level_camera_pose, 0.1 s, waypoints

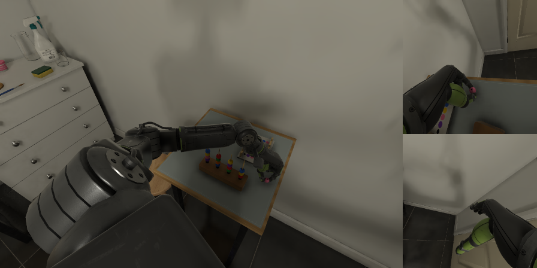R 512 241 -13, 0 100 0, 78 0 62, 96, tips 15 -12 123, 21 106 124, 4 106 125, -13 107 122, -28 104 102. L 234 610 370, 0 99 -16, -100 -1 -6, 5, tips 15 -33 124, 15 -61 125, 6 -45 65, -10 -42 58, -22 -41 52. Base. Head 51 46. Camera 635, 0 72 70, 100 0 0
R628560247500600500578500562096t500500500i500500500m500500500r500500500l500500500 L558652342500599484400499494005t500500500i500500500m500500500r500500500l500500500 B500500500 E500500

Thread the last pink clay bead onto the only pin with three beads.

L557642343501599483400500494000t501497499i501504499 E495500
